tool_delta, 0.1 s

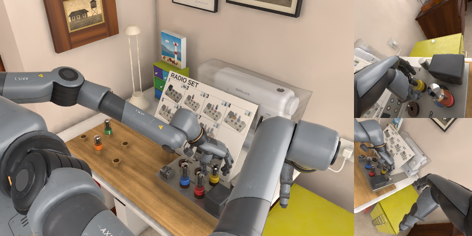R 241 543 532, 0 100 0, 29 0 96, 96, tips 17 -13 122, 29 106 123, 6 107 125, -18 107 121. L 118 753 791, 0 100 1, -99 0 -11, 45, tips 17 -16 123, 26 -78 125, 6 -77 124, -13 -41 61. Camera 874, -1 56 83, 100 1 0

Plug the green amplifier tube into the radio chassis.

R500500500 L500500500500500500502t500501500i500499500m500499500r500501505
